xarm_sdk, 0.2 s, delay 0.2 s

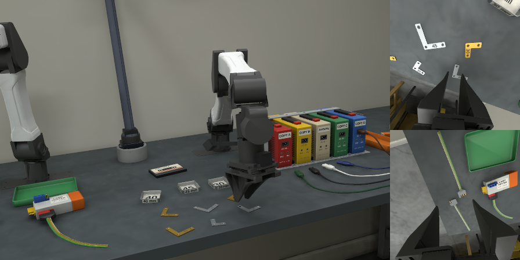R 288 -423 154, -2 4 -100, 3 100 4, 75. L 505 157 33, 11 -1 -99, -25 97 -3, 28. Camera 1259 -213 412, -91 32 -25, 34 94 -5
right.set_servo_cartesian([287.9, -423.0, 153.8, 177.8, -1.1, 178.3])
right.set_gripper_position(850)
left.set_servo_cartesian([504.8, 157.2, 33.2, -178.2, 6.0, -165.6])
left.set_gripper_position(314)

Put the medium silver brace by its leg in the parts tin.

right.set_servo_cartesian([287.8, -423.1, 153.8, 177.8, -1.1, 178.3])
left.set_servo_cartesian([506.7, 157.5, 16.9, -178.9, 5.3, -165.6])
